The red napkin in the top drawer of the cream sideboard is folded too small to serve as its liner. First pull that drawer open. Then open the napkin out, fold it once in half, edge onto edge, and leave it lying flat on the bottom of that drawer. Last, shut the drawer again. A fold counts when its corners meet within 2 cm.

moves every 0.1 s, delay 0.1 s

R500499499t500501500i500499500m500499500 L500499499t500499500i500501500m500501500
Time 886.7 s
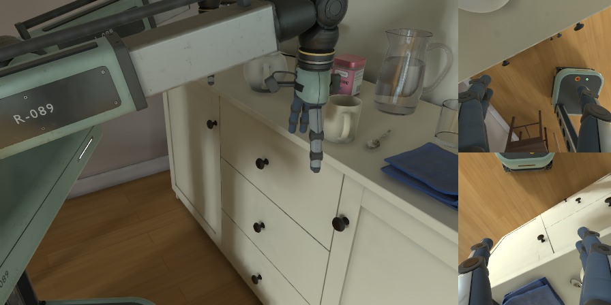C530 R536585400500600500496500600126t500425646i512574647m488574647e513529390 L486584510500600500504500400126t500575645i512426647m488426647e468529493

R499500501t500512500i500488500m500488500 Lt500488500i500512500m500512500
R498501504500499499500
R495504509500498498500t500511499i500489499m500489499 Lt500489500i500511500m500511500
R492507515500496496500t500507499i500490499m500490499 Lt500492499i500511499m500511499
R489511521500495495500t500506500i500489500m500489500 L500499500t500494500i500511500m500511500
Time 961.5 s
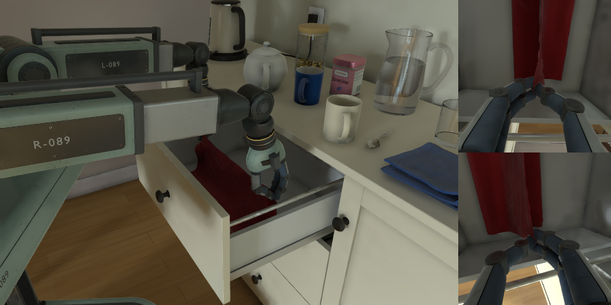C530 R525629422522597513583475549000t500493646i512504648m488502647e491567400 L479630498504600492414499450000t500507646i512496648m488496648e458565485

R501500500
hold
hold
hold
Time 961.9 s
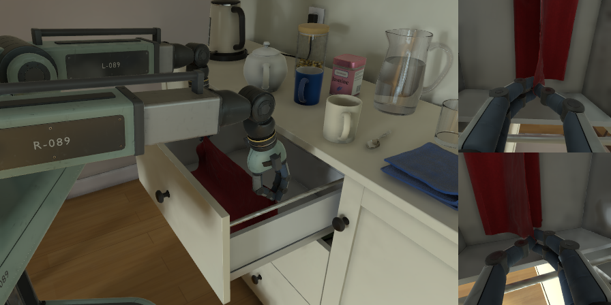C530 R525629422522597513583474549000t500493646i512504648m488502647e491567400 L479630498505600493414500450000t500507646i512496648m488496648e458566485

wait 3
R499497499 L498497499499500501500
R497494497499500501500 L496494497499500502500
R493489495498500503500 L493488495498500504500
R489484492497500505500 L489483493498500505500
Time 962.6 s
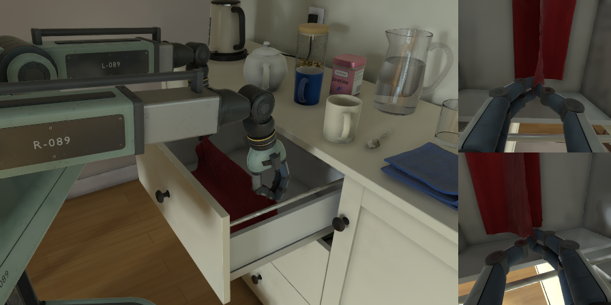C530 R525628421521597512584475549000t500493646i512504648m488502647e491566400 L478629497503600492414498449000t500507646i512496648m488496648e458565485

R485478490496500508500 L485477490497500508500
R481474488495500509500 L482473488496501509500
R479472487494500511500 L480472487495501511500
R477473486493500512500 L478472486495501512500
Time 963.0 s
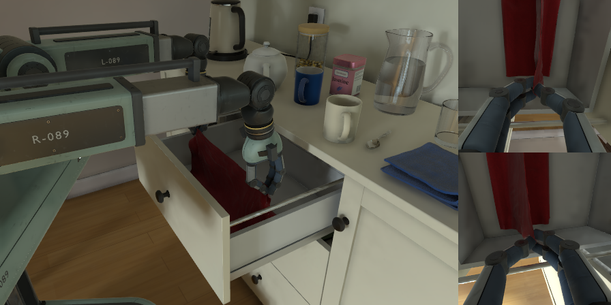C530 R518620417511599507586487550000t500493646i512504648m488502647e490559399 L472620493492599487414487451000t500507646i512496648m488496648e458559484

R476474485492500513500 L477473485495500513500
R475476484491500514500 L476475484495500513500
R474480484491500515500 L474479484495500514500
R473485483490500516500 L473485483495501514500
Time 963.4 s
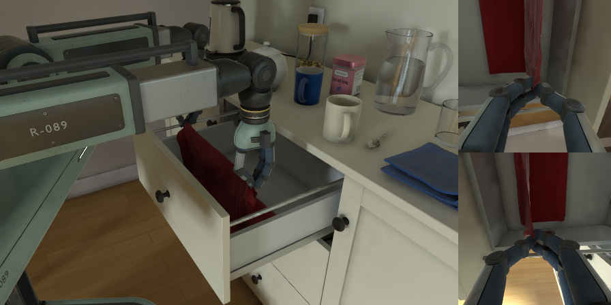C530 R511613413498600499586502551000t500494646i512504648m488502647e491552400 L465613489480597483416474451000t500507646i512496648m488496648e458554483

R473491483490500518500 L473492483495501514500
R473496483489500518500 L473498483496501514500
R475501484490500518500 L476503484497501513500
R478504486491500516500 L479506486498501511500
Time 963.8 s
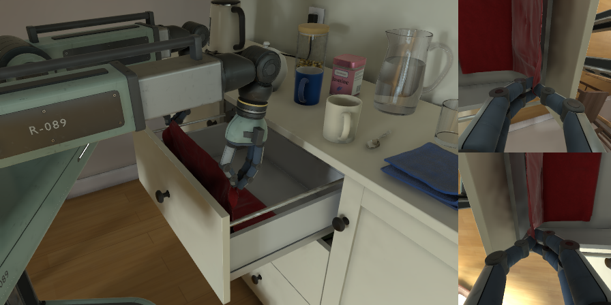C530 R501611408479597488584524549000t500494646i512504648m488502647e493552401 L456612484466592479421460454000t500507646i512496648m488496648e458555480

R483504489493500512500 L484506490498501508500
R488503492495500508500 L489505493499500506500
R493501496497500505500 L493502496
R497501498
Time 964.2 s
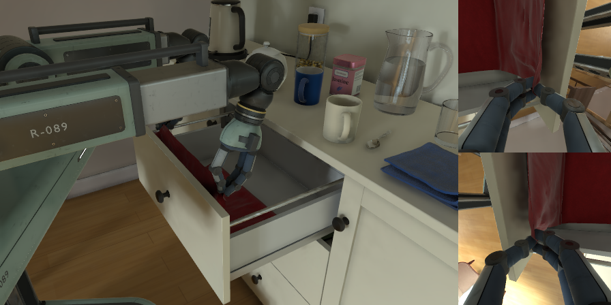C530 R496612405468593482580537547000t500494646i512504648m488502647e495555402 L451614481458588478424453455000t500507646i512496648m488496648e457558478

hold
hold
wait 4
R502501500500500499500 L502502500500500499500
R503504501501500498500 L503504501500500498500
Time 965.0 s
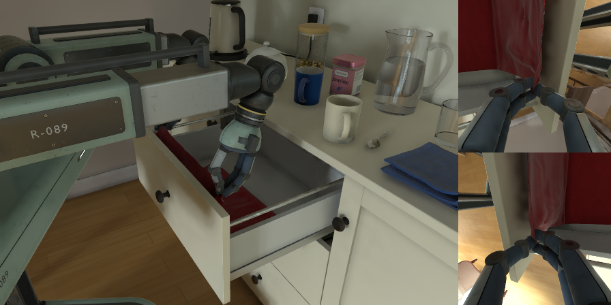C530 R496613404468593481580537547000t500494646i512504648m488502647e495556402 L451614481458588478424453455000t500507646i512496648m488496648e457558478

R506508503502500496500 L506509503500500497500
R509513505504500494500 L508513505501500495500
R513517508505500492500 L512518507502500493500
R516520509506500491500 L515521508503500492500
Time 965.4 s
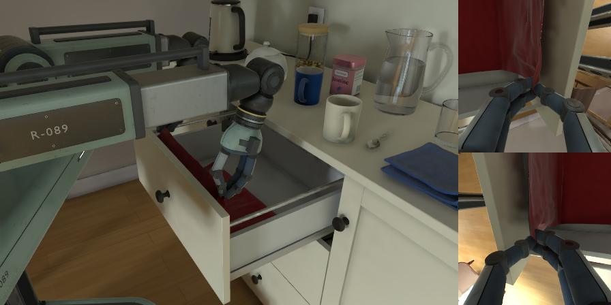C530 R498616406472594483582533548000t500494646i512504648m488502647e495558402 L453617482462590478423456455000t500507646i512496648m488496648e457561479

R518522510506500490500 L518522510503499490500
R519523511506500490500 L519522511503499489500
R520522511506500490500 L519521512503499489500
R520522512505500491500 L519521512503499489500
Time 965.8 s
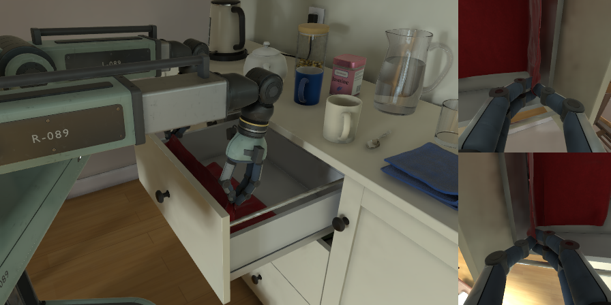C530 R504623409482598489584521549000t500494646i512504648m488502647e495562402 L458624485471594480419465453000t500507646i512496648m488496648e457564481

R520522511505500491500 L520521512504500489500
R520522512505500491500 L520521511504500489500
R520522511506500491500 L520521511505500489500
R520521511506500491500 L519520511505499489500
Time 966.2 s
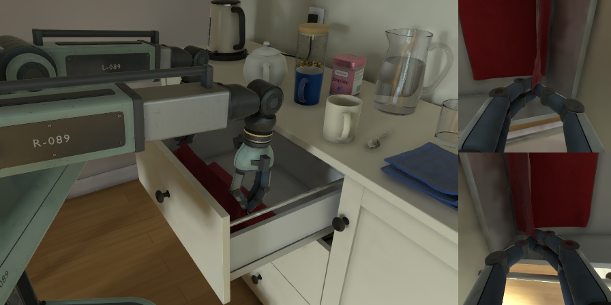C530 R511630413491599495586510550000t500494646i512504648m488502647e496567403 L465631489483597484416477452000t500507646i512496648m488496648e458568482

R519519510505500492500 L518519510504499490500
R516517509504500492500 L516516510504499491500
R512513507503500494500 L512512507503500494500
R508509505503500496500 L509508505502500496500
